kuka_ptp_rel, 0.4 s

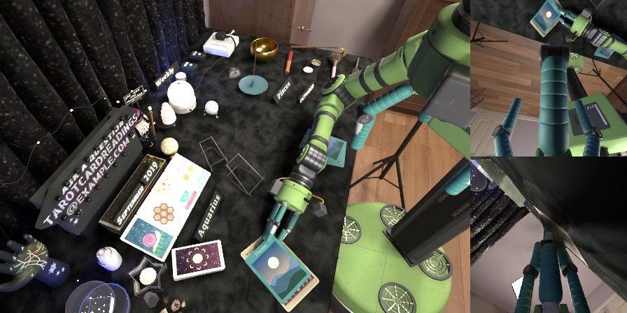R joints 17 38 -42 107 20 -26 117, 556 -88 26, 77 52 -37, -36 -13 -93, 28. L joints 144 -6 -132 41 -24 108 -144, 477 18 456, 0 0 -100, 0 -100 0, 102. Torso joints 650. Camera 733 127 715, -23 -56 -80, -91 40 -2

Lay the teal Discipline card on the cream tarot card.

R: PTP_REL {A1 -4.32, A2 1.97, A3 2.30, A4 4.32, A5 -1.52, A6 -0.42, A7 0.80}
